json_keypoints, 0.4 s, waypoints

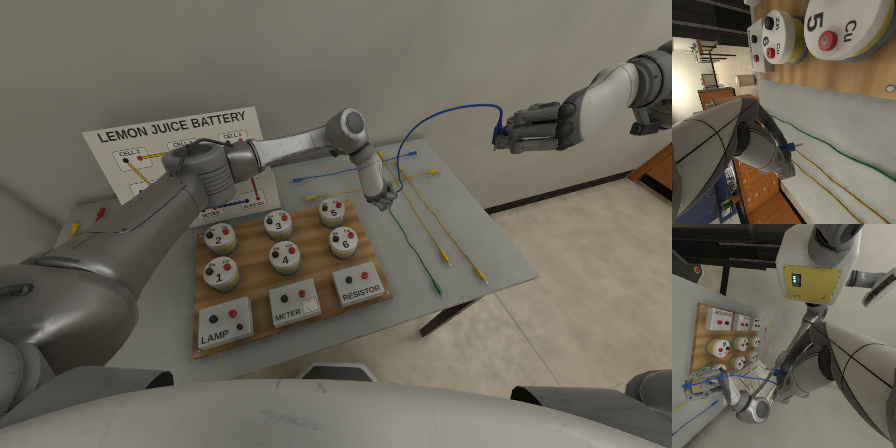R 494 -255 375, 49 69 -53, -82 57 0, 0, tips 18 40 122, 19 61 123, 7 48 69, -11 46 61. L 604 -140 99, 23 -71 -66, 95 1 33, 0, tips 18 -40 122, 19 -62 123, 7 -48 68, -11 -46 61. Base. Camera 130 0 614, 59 2 -81, 4 -100 0
{"right": {"points": [435.6, -337.8, 438.8, 502.1, -260.4, 374.8, 485.7, -248.9, 374.9], "thumb": [17.9, 39.7, 122.4], "index": [19.0, 60.6, 123.4], "middle": [7.2, 48.1, 69.0], "ring": [-11.2, 46.5, 60.9]}, "left": {"points": [575.9, -53.9, 178.3, 613.2, -139.6, 102.4, 594.2, -139.7, 95.9], "thumb": [18.0, -40.4, 121.7], "index": [18.9, -62.2, 123.1], "middle": [7.1, -48.1, 68.1], "ring": [-11.1, -45.9, 60.5]}, "base": [0.0, 0.0, 0.000]}

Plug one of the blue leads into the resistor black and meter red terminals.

{"right": {"points": [428.1, -321.7, 433.4, 491.3, -241.1, 370.2, 474.5, -230.2, 370.4], "thumb": [18.9, 45.6, 120.4], "index": [20.0, 54.7, 120.7], "middle": [7.2, 48.2, 68.4], "ring": [-11.1, 46.5, 61.4]}, "left": {"points": [556.7, -36.2, 264.8, 596.9, -122.6, 191.2, 577.6, -125.0, 186.3], "thumb": [18.8, -51.9, 117.2], "index": [20.9, -50.2, 117.1], "middle": [7.1, -48.1, 68.2], "ring": [-11.1, -45.9, 60.2]}, "base": [-0.1, -0.1, 0.000]}
